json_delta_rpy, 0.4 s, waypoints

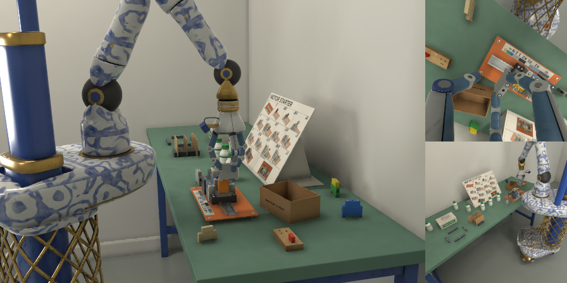R 255 -308 153, -3 -4 -100, 56 83 -5, 49, tips 0 -39 147, 26 14 147, -25 13 147. Base. Camera -656 -1120 516, 70 67 -24, 69 -72 -2

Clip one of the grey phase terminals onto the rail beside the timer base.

{"arm": {"position": {"x": 0.2, "y": -2.2, "z": -55.6}, "rotation": {"roll": -0.1, "pitch": -0.1, "yaw": 0.0}, "grip": 0.24, "thumb": {"thumb_x": 0.0, "thumb_y": 0.4, "thumb_z": -0.1}, "index": {"index_x": -11.1, "index_y": -1.1, "index_z": -3.4}, "middle": {"middle_x": 11.2, "middle_y": -0.8, "middle_z": -3.4}}}
